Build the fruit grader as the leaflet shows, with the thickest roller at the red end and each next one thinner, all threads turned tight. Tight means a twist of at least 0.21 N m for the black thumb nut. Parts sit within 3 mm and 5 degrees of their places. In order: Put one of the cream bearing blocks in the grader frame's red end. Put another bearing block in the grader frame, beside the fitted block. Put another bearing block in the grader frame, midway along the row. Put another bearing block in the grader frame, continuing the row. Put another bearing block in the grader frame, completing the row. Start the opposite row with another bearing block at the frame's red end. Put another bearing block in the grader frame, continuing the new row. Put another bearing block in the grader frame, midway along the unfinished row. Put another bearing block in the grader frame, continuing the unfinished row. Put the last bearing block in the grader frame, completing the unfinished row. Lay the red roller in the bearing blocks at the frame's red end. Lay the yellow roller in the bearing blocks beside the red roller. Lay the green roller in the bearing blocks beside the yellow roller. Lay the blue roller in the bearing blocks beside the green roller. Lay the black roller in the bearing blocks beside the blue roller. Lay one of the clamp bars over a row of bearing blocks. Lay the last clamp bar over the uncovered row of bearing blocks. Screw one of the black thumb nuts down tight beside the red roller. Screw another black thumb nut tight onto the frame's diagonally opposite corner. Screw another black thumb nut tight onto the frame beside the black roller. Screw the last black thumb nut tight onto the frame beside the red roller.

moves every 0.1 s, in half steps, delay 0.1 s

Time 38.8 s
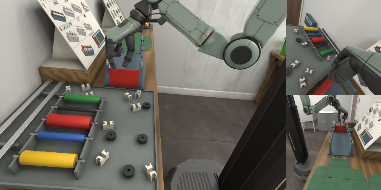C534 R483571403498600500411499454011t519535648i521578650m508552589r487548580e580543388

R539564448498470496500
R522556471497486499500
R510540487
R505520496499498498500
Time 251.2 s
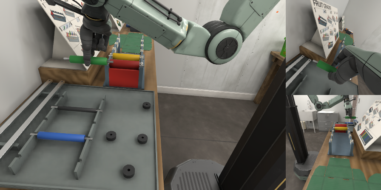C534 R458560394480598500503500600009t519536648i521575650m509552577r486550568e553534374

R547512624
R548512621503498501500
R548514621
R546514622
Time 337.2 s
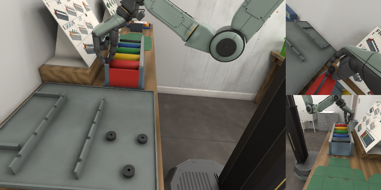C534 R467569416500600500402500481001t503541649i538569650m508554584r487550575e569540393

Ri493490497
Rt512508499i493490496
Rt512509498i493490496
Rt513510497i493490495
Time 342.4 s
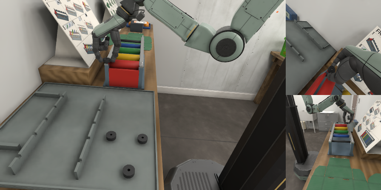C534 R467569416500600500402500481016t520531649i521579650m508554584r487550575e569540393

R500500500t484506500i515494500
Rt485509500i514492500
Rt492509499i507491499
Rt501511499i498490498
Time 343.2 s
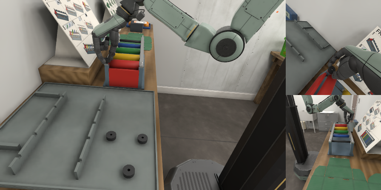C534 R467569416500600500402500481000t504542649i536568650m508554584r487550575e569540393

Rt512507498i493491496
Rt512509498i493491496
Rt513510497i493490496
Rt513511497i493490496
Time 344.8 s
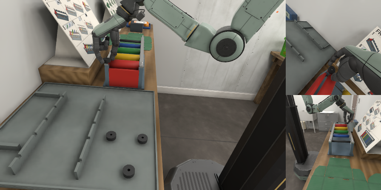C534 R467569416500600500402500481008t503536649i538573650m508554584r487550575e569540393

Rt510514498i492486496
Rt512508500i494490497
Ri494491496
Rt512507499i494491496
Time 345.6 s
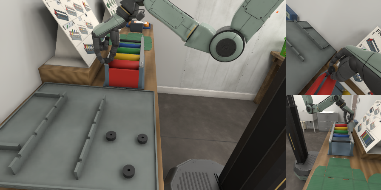C534 R467569416500600500402500481007t509537649i531573651m508554584r487550575e569540393

Rt513513496i494488495
Rt511514496i497487496
Rt505499500i497501500
Rt504496500i499504500
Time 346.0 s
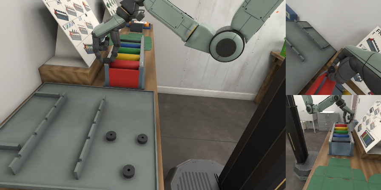C534 R467569416500600500402500481012t516534649i522576650m508554584r487550575e569540393

Rt502496500i500504500
Rt496498500i505502500
Rt488502500i511499500
Rt484507500i516494500
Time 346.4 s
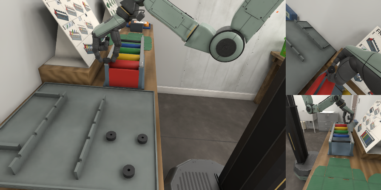C534 R467569416500600500402500481017t518530649i522580650m508554584r487550575e569540393

Rt486509500i514492500
Rt494510499i506491499
Rt503511499i497489498
Rt509514498i492486496
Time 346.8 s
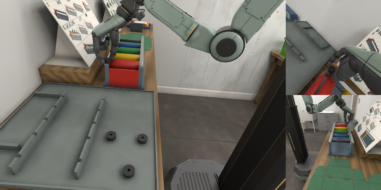C534 R467569416500600500402500481006t502538649i539572650m508554584r487550575e569540393

Rt512508500i493489497
Ri494490497
Rt512507499i494491497
Rt512508498i493491496
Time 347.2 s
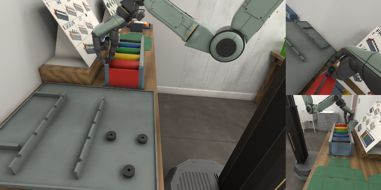C534 R467569416500600500402500481001t505541649i536569650m508554584r487550575e569540393

Rt514508498i492491496
Rt515509497i492491495
Rt516510497i493490496
Rt516511497i494489496
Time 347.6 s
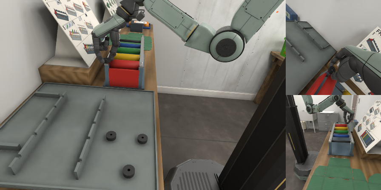C534 R467569416500600500402500481006t507538648i529572650m508554584r487550575e569540393

Rt516512497i496488496
Rt511512497
Rt509507499i499493498
Rt508498500i499502499
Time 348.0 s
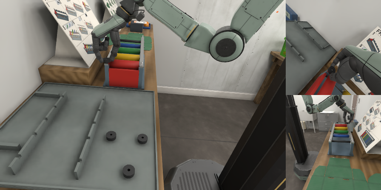C534 R466569416500600500402500481010t512535648i523575650m508554584r487550575e569540393

Rt508494501i499506500
Ri499505500
Rt502497500
hold
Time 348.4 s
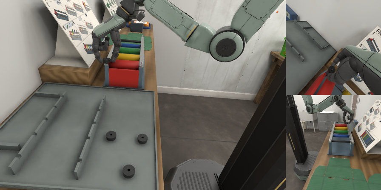C534 R467569416500600500402500481017t519530649i522580650m508554584r487550575e569540393

hold
hold
Rt500501500i499501500m500500503r500499503
Rr500498505
Ri499499500m500499505
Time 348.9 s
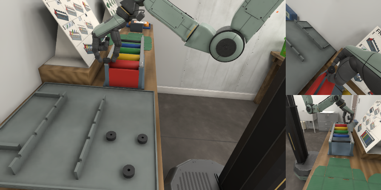C534 R467569416500600500402500481019t520530649i521581650m508554586r487549576e569540393

Rt500504500i500495500
Rt500505500
Ri501494500
Rt500502499i500497499
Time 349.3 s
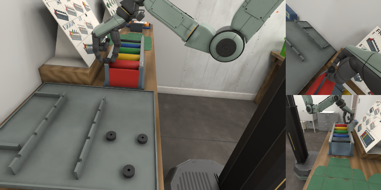C534 R467569416500600500402500481014t520533649i521578651m508553589r487548579e569540393

Rt501511497i502487496m500500498r500501498
Rt502521493i503478492m500500496r500500496
R500500500t502526492i504474491
Rt503525492i504475491m500500496r500500496
R500498500500510500500m500500496r500500497
R500500500500526500500m500500496r500500497
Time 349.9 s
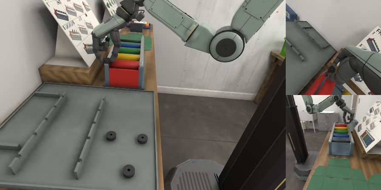C534 R467569416500600500402500481011t519534648i521576650m508553585r487548575e569540393

R502500499500534500500t504525492m500500496r500501497
R502500499500536500500
R502500499500538500500t507525492m500500496r500501497
R502500499501536502500
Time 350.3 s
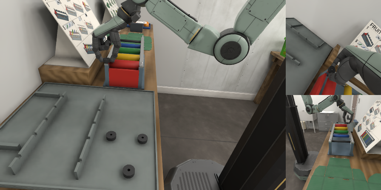C534 R467569416500600500400500504011t516535648i521576650m508553580r487549571e572541390

R502498499503534501500t509525492m500500497r500501497
R501498497502534499500m500501498
R499500498500534500500
R501500497500532500500t511525492r500502499
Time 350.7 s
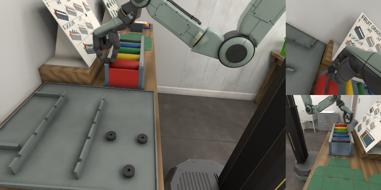C534 R467569416500600500405500530010t514535648i521575650m508553577r486550568e574542387

R501498497500530500500
R502500499500528500500
R502500499501524497500t514525492i503478492
R502500499501522497500
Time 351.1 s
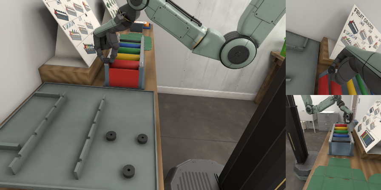C534 R467569416499600500414499551010t513535647i522574649m508554576r486552567e574542385

R502500499500522500500
R502498499500520500500t515525492
R502498499500512500500
hold
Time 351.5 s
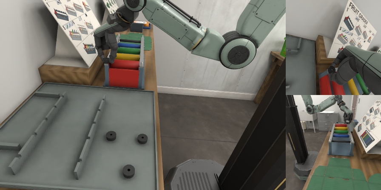C534 R467569416499600500423500563010t514535647i522575650m508554576r486552567e573542384

hold
Rt510517496i501485496
Rt502504499i500496499
Rt500499500i500500499
Ri500500499
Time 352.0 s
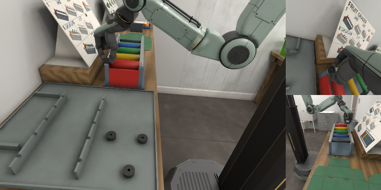C534 R467569416499600500423499564011t514535648i521576650m508554576r486552567e573542384

Rt500499500i500500499
Ri500500501
R500500500t501496500i500503500
hold
Rt500498500
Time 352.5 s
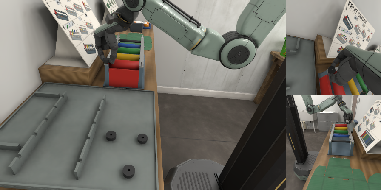C534 R467569416499600500424500565016t514531648i521579650m508554576r486552567e573542384

Rt501499500i499502500m500499504r500498504
Rt503500501m500498508r500498506
Rt504500501m500498509r500499506
Ri499501501m500500504r500499507
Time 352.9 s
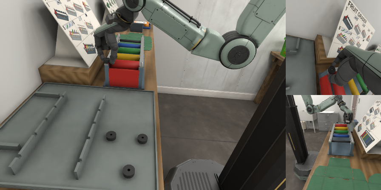C534 R467569416499600500424500565018t516530648i520581649m508552582r487550572e573542384

Rt502500500m500500503r500499506
Rm500500503r500498505
R500494500t501498500i500502499
R500474500t501496500i500503499m500500503
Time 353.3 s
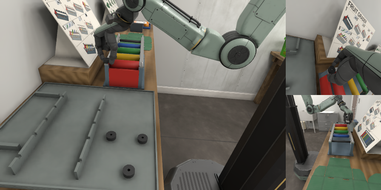C534 R467569416499600500424500565018t519530648i520583650m508551587r487548579e573542384

R503454492499496498500m500501502
R506440469499482498500t500498500
R511448441500470500500
R517490410500458500500
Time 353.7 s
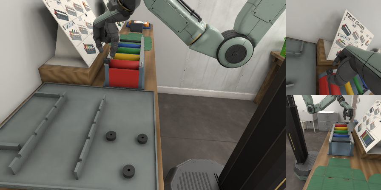C534 R468559411499600500418500558024t519526648i520586650m508552589r487548579e571541384

R523530388499446498500
R524548380500438500500
R523554381500436500500
R523556381497434499500
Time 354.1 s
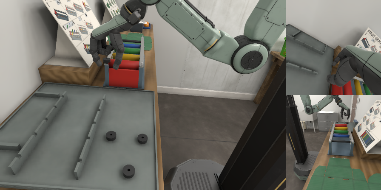C534 R473565387500600501402499520024t519526648i520586650m508552589r487548579e580543381

R523556383497436499500
R523558383498440501500
R522554386498444501500
R523550396497454499500
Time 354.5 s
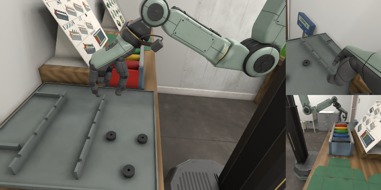C534 R477577361500600502404500473024t519526648i520586650m508552589r487548579e587544379

R518542411496466500500
R514532431496478500500
R510524452497490499500
R507512475498496501500
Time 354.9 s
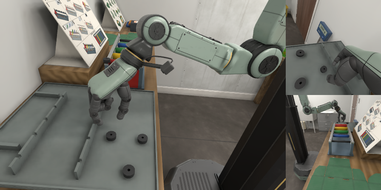C534 R481585344500600501412500452024t519526648i520586650m508552589r487548579e588545377

hold
hold
hold
R498520496
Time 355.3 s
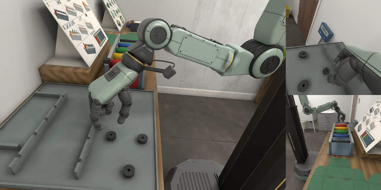C534 R482586342499600500413500451024t519526648i520586650m508552589r487548579e589545377

R499538492
R500542491
R501536493
R503522497
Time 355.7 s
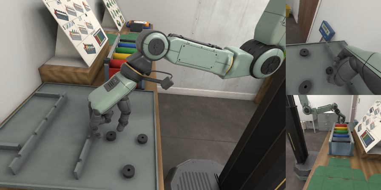C534 R481593340500600500413500451024t519526648i520586650m508552589r487548579e589545377

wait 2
R500500500
Rt500502500
Rt500505500i500497500
hold
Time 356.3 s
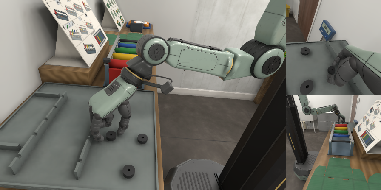C534 R482595340500600500413500451024t519526648i520586650m508552589r487548579e589545377

Rt500504500i500497500
Rt500504500i500497500
Ri500497500
Rt500503500i500497500
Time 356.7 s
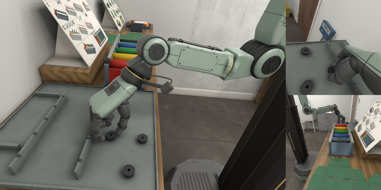C534 R482595340499600500413500451016t520532649i520583650m508552589r487548579e589545377

Rt500503500i500497500
Rt500504500i501497500
Rt500499500i500501500
Rt500503499i500496499
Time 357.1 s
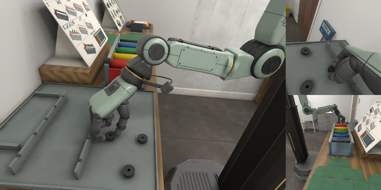C534 R482595340499600500413500451012t520535649i520580650m508552589r487548579e589545377

Rt501508498i501491498m500500496r500500497
R500496500t501512497i502488497r500500496
R500478500m500500496
R501454502t501512497m500500496r500500497
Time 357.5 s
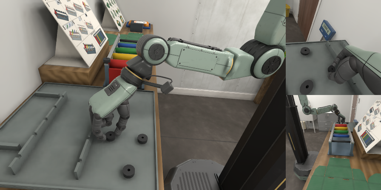C534 R482595340500600500413500451010t520536648i521578649m508553586r487548577e589545377

R500426511m500500496r500500497
R502408525499502498500m500500496r500500497
R507416560m500500496r500501497
R510436598500502500500m500500496r500501497
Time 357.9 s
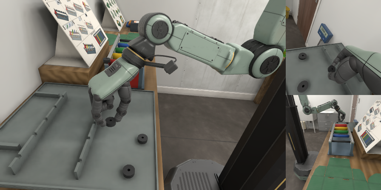C534 R482580343499600500412499452010t519536648i521578649m509553581r487548573e588545377

R513462621500504500500
R514480629501504497500m500501498r500501497
R516488633501504497500
R516490633
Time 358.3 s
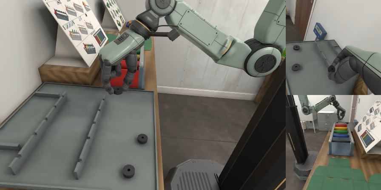C534 R485570367499600499411499454010t519536648i521578649m509553577r487549570e589545380

R516490633502504499500m500501499r500502499
R514490633
R515490635503504497500
R514490633503506497500
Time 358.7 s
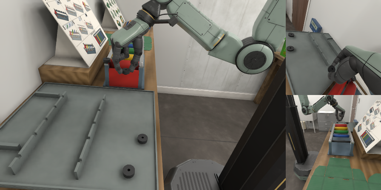C534 R488567396499600499410498456011t519536648i521578649m509554576r487551567e587544384

R514488633502506499500
R516488633502504499500
R516490633502504499500
R516490633504504498500
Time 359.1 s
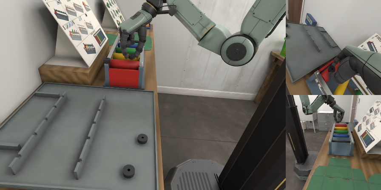C534 R492565425499600499409499459011t519536648i521578649m509554576r487552567e580542394

R516488633503504497500
R516488633501506497500
R516488633
R516488633503504501500t503512497i501490498
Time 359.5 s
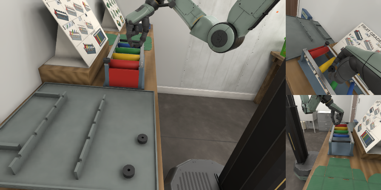C534 R495562454500600499408500462011t519536648i521578649m509554576r487552567e573537410

R516488633503504501500
R515488631502504499500
R514488627502504499500
R514488623
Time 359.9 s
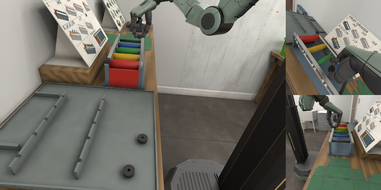C534 R499560483500600499407499464011t520537648i521579650m509554576r487552567e569527429

R515492609504502500500
R512500597504504500500
R509514570
R505528541
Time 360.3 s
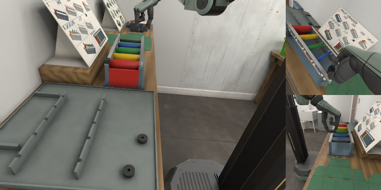C534 R502559508500600499406500466011t520537648i521579650m509554576r487552567e566513447

R502528519
Rt501510497i501489497
hold
hold
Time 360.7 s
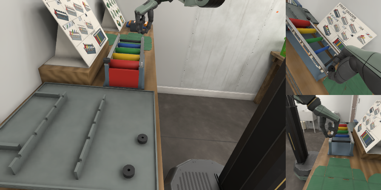C534 R503563514500600500406500467011t520537648i520579650m509554576r487552567e566508451

hold
hold
R500502500
R500504500
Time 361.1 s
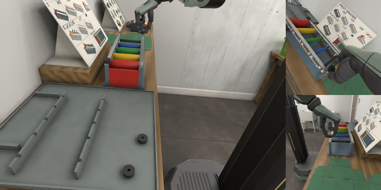C534 R503563514500600500406500467011t520536648i520579650m509554576r487552567e566509450

R503504501499500503500
R503504501
R503506501
R501506502
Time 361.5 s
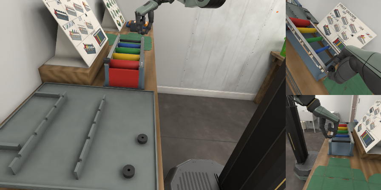C534 R503565514499600500406499467011t520536648i520579650m509554576r487552567e567508451

R500508500
R500508500
R500508500
R500508500
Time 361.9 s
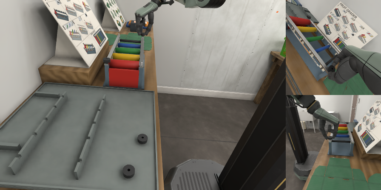C534 R503567514499600500406499467011t520536648i520579650m509554576r487552567e567508451

R500508500
R500508500
R500506500
R500504500
